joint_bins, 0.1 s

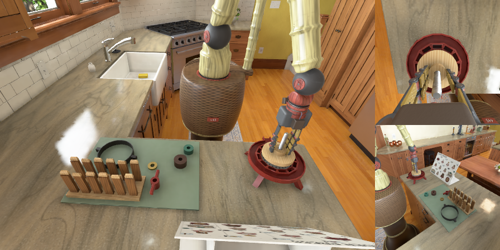R joints -28 17 33 102 0 26 28, 490 231 130, 0 1 -100, 1 -100 -1, 47. Torso joints 413. Base. Camera 1028 -127 653, -79 -1 -62, -2 100 1

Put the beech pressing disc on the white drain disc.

128 130 124 131 128 127 128 109 128 128 128 128
